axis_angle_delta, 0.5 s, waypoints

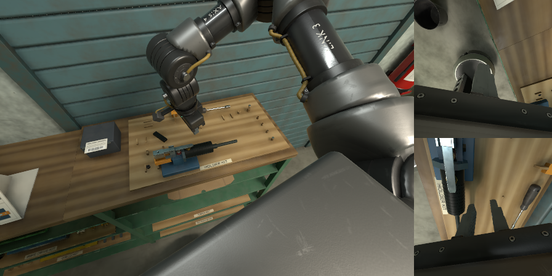R 487 -194 143, 17 -18 -97, 98 11 15, 27. L 429 358 192, 0 0 -100, 63 -78 0, 0. Base. Head -30 52. Camera 115 -38 592, 54 -31 -79, -50 -87 0

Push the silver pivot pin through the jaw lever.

right position: 2.7 -20.8 -2.4; rotation: -0.64 -0.18 0.74 34.0
left position: 0.0 0.0 0.0; gripper: 0.0
base: 0.0 0.0 0.0
